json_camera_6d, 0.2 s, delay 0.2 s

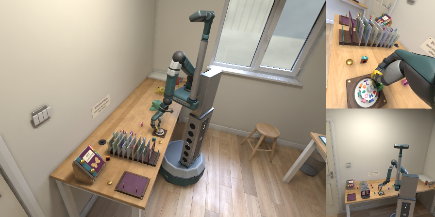R -56 157 1421, 0 95 32, -88 16 -45, 9, tips 16 33 124, 21 57 125, 5 58 126. Base. Camera 967, 9 -84 -53
{"arm": {"position": [-0.056, 0.157, 1.421], "rotation": [0.477, 0.279, -0.833, -0.879, 0.157, -0.451], "gripper": 0.009, "thumb": [0.016, 0.033, 0.124], "index": [0.021, 0.057, 0.125], "middle": [0.005, 0.058, 0.126]}, "base": [0.000, 0.000, 0.000]}

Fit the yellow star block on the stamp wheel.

{"arm": {"position": [-0.056, 0.163, 1.426], "rotation": [0.477, 0.280, -0.833, -0.879, 0.155, -0.451], "gripper": 0.000, "thumb": [0.017, 0.044, 0.121], "index": [0.021, 0.050, 0.123], "middle": [0.005, 0.055, 0.125]}, "base": [0.000, 0.000, 0.000]}
